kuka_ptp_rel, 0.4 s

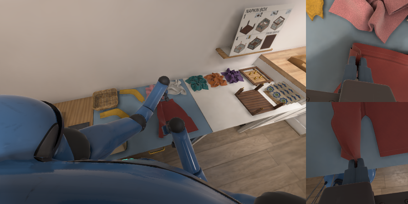R joints -37 -5 124 -1 -106 5, 363 -8 906, 19 12 -97, 52 -86 0, 4. L joints -14 32 69 -8 -97 43, 623 113 877, 8 13 -99, 51 -86 -7, 8. Torso joints 704. Base. Camera 99 19 1617, 54 15 -83, 27 -96 0

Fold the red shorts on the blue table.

R: PTP_REL {A1 0.14, A2 -0.03, A3 0.01, A4 0.07, A5 0.03, A6 -0.10}
R: GRIP(0.0)
L: PTP_REL {A1 2.19, A2 -3.64, A3 6.02, A4 0.03, A5 -2.07, A6 -2.51}
L: GRIP(4.5)
SET_base({forward 15.1, left -24.3, turn_left -0.08})
